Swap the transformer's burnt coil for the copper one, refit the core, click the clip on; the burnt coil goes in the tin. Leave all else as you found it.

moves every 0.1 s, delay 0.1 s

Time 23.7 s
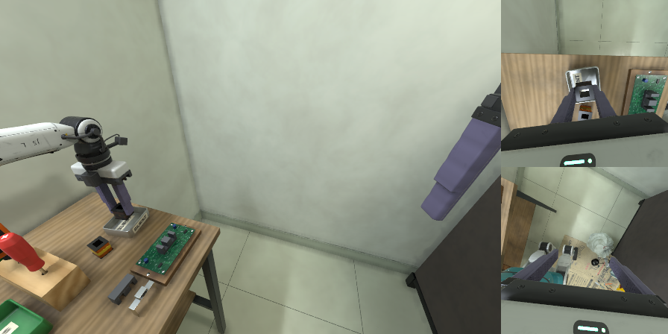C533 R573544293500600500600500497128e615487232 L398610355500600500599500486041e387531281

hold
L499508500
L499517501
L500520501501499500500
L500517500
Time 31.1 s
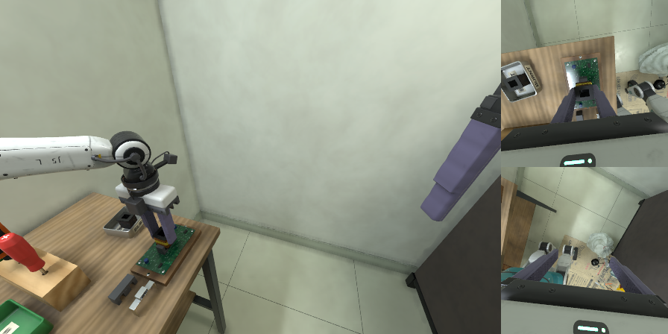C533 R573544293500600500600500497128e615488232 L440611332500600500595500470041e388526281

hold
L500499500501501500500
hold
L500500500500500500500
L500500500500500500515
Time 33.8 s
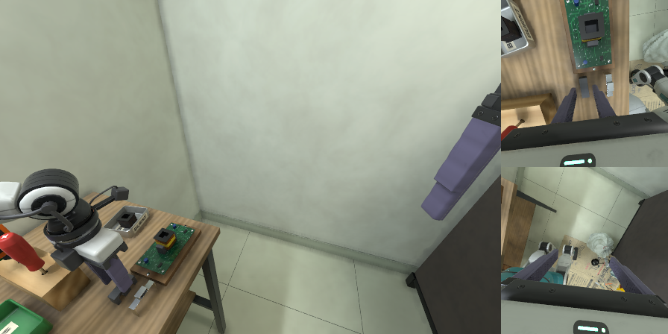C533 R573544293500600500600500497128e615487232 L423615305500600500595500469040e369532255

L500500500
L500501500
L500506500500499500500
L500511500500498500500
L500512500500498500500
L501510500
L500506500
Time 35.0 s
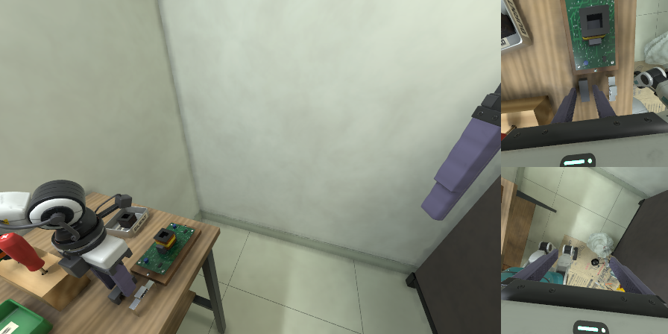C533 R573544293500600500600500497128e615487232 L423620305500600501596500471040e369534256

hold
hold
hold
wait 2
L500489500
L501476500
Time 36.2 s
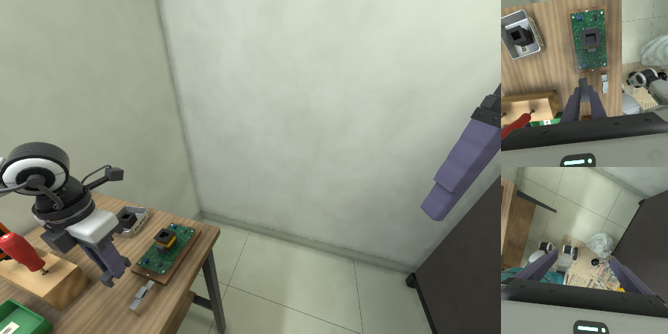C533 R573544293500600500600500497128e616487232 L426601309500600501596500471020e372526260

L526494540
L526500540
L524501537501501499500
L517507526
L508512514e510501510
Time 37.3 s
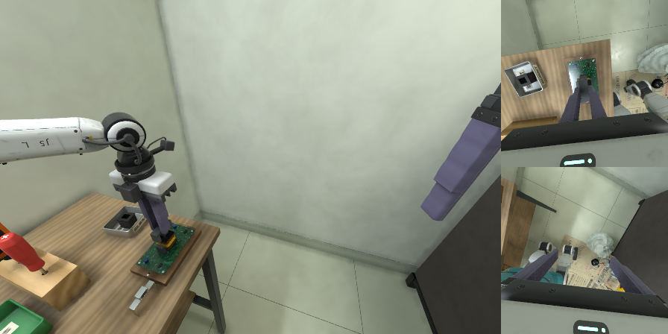C533 R573544293500600500600500497128e615487232 L440601332500600500595500470020e388522279

L500505500
L500508500
L500509500
L500510499
L500510499
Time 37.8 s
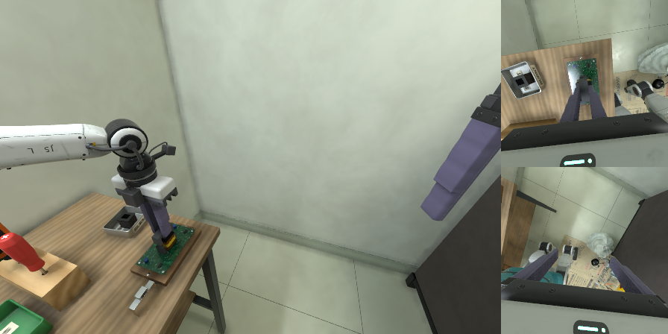C533 R573544293500600500600500497128e615487232 L440605332500600500595500470020e388523280

L500506500
hold
L500500500
hold
hold
hold
L500500500500500500515
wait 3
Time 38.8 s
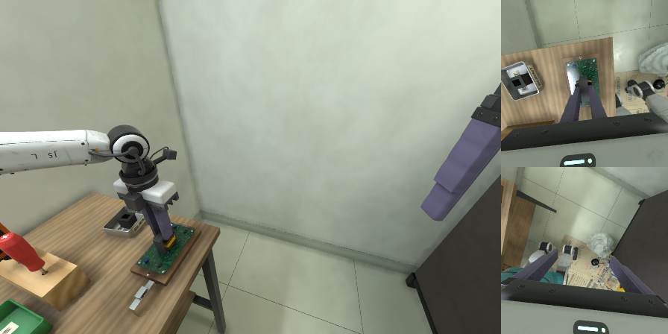C533 R573544293500600500600500497128e615487232 L440607332500600500595500470020e388525280

hold
hold
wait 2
L500488499
L500479494
L499483477
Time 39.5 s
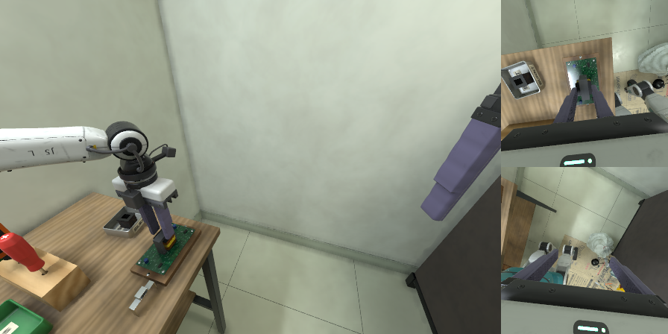C533 R573544293500600500600500497128e615487232 L440604331500600500595500470035e387524280

L497493459500500500497
L496499451e477500474
L496503449e480501475
L497512453e483506479
L497520461e488509485
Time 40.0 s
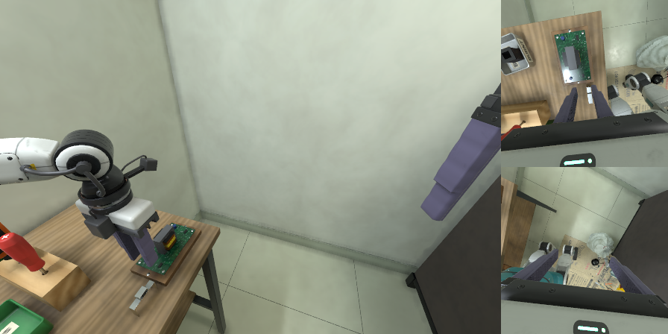C533 R573544293500600500600500497128e615488232 L439602309500600501595500470032e378523268

L498522476
L499520489
L500512497
L500504500
hold
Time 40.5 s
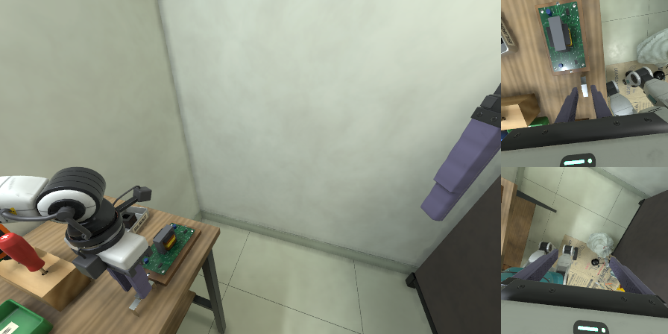C533 R573544293500600500600500497128e615487232 L438611300500600500595500470032e374527264

hold
L500506500
L500512500
L500514500
L500511500
L500507500
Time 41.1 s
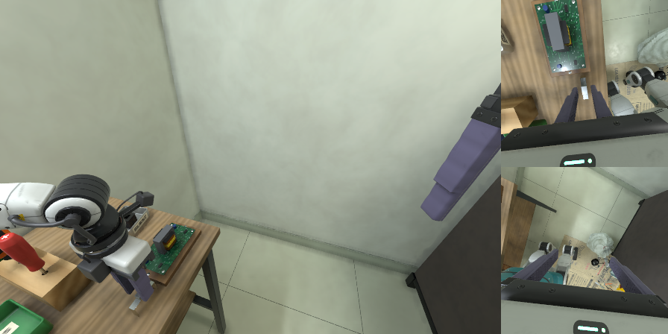C533 R573544293500600500600500497128e615487232 L438615300500600500595500470032e374528265

hold
hold
L500499499500500500468
hold
L500500500
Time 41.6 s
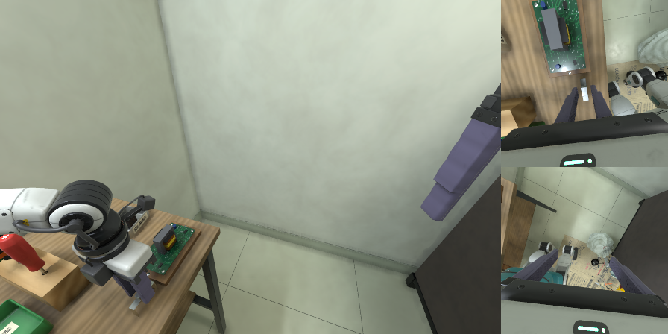C533 R573544293500600500600500497128e615487232 L438617300500600500595500470032e374529265

hold
hold
hold
hold
hold
L500488500
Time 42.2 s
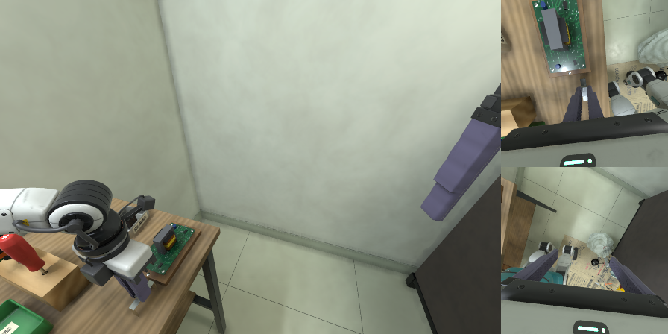C533 R573544293500600500600500497128e615487232 L438617300500600500595500470013e374529265

L500475500
L500462501
L500455503
L501456515e506481502
L502464528e513480511
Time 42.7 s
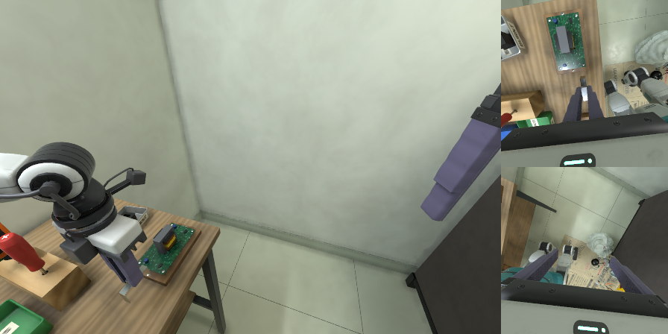C533 R573544293500600500600500497128e616487232 L438597303500600501595500470013e375523263

L503479541
L504492549
L504499551
L503502547
L502508533
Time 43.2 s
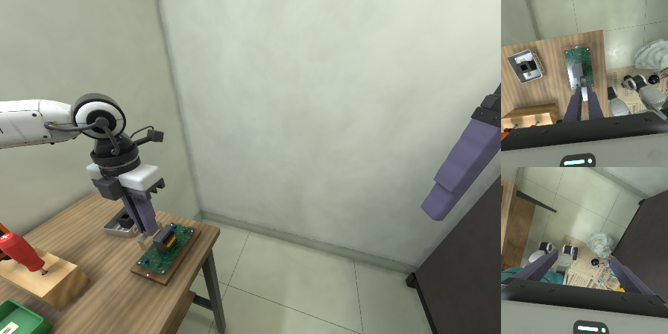C533 R573544293500600500600500497128e615487232 L440591327500600499595500470013e386519276

L501512518
L500510507
hold
hold
hold
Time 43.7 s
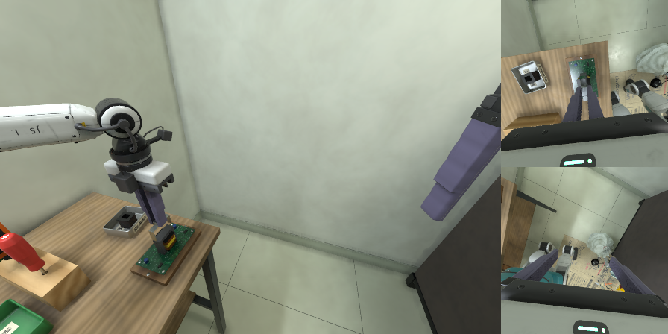C533 R573544293500600500600500497128e615487232 L440595332500600500595500470013e387520279

L500502500
L500505500
L499508500
L500509500e501500501
L500511500
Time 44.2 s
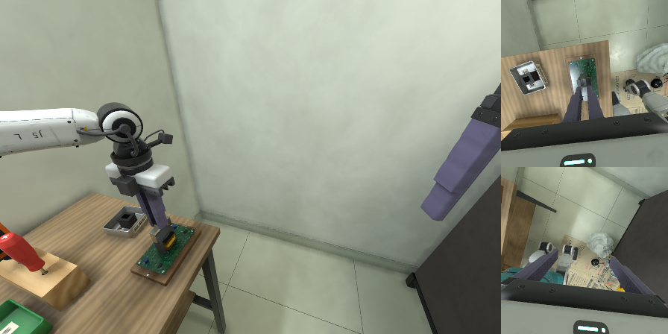C533 R573544293500600500600500497128e615487232 L440597332500600500595500470013e387521279

L500513500
L500514500
L500513500
L500511500
L500509500
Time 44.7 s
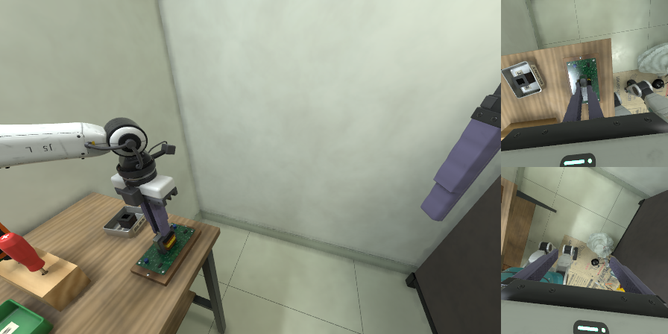C533 R573544293500600500600500497128e615487232 L440604332500600500595500470013e388523280

L500509500
L500512500
L500513500
hold
hold
L500508499
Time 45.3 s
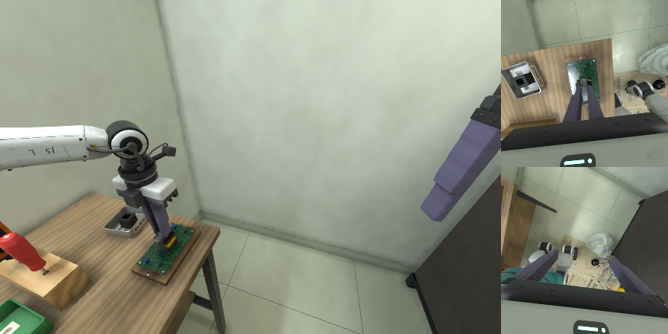C532 R573544293500600500600500497128e615488232 L440605332500600501595500470013e387524280

L500504499
L500501499
L500497499
hold
hold
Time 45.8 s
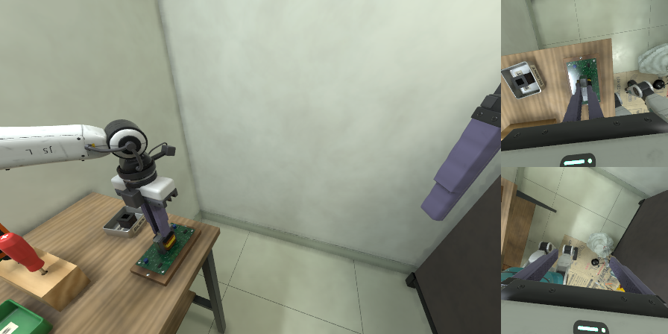C533 R573544293500600500600500497128e615487232 L440604332500600501595500470013e387523279

hold
L500497500499500500515
hold
hold
hold
L500500499
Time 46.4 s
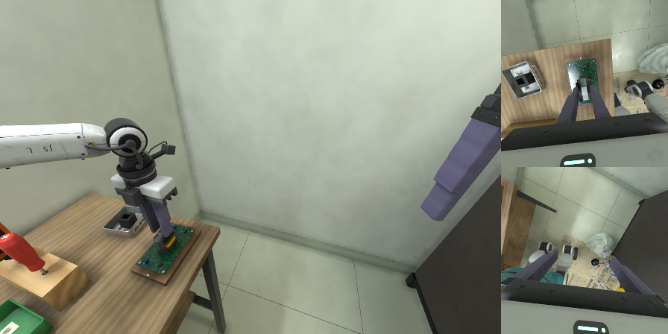C533 R573544293500600500600500497128e615487232 L440604332500600500595500470028e387523280

hold
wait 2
L500489500500500500540
L500477500500500500540
L500466500500500500540
L500462500500500500540e502483495
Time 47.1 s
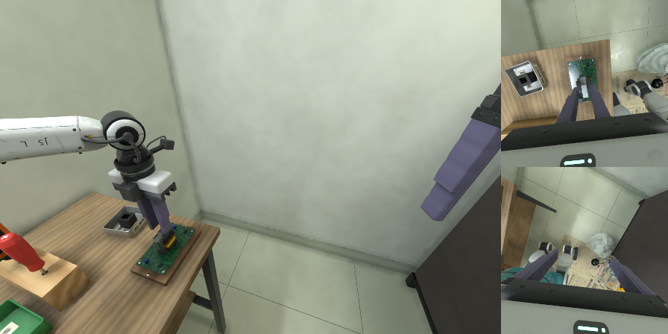C533 R573544293500600500600500497128e615487232 L440597332500600500595500470041e387520278

L500467500500500500529
L500477500
L500489500
L500497500
hold
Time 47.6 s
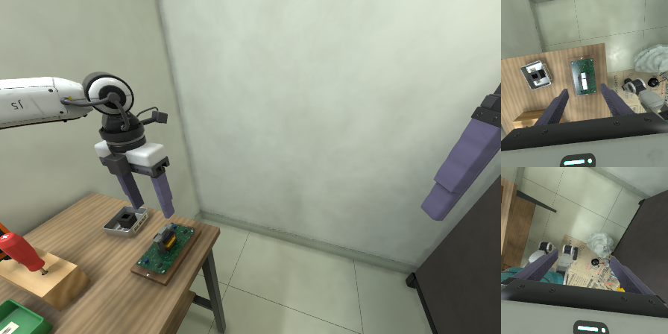C533 R573544293500600500600500497128e615487232 L440584332500600500595500470081e388516277

hold
hold
hold
hold
hold
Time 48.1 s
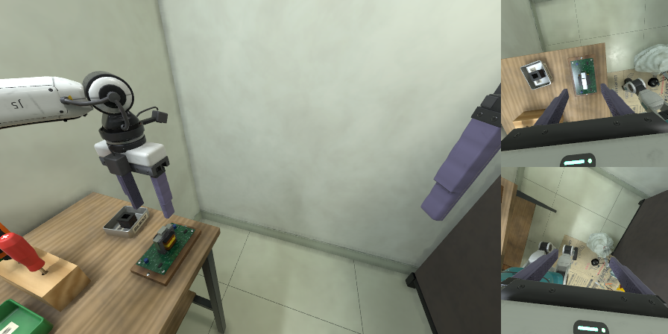C533 R573544293500600500600500497128e615487232 L440584332500600500595500470081e388516277

hold
hold
hold
hold
hold
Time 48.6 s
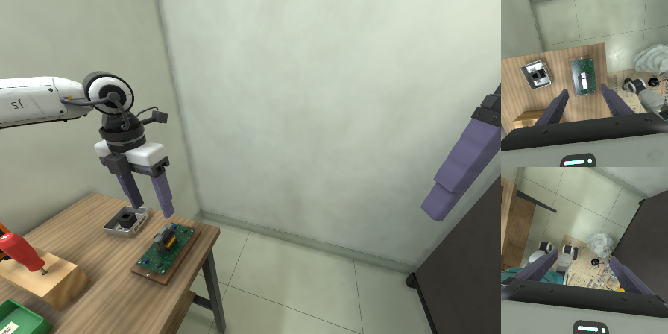C533 R573544293500600500600500497128e615487232 L440584332500600500595500470081e388516277

done
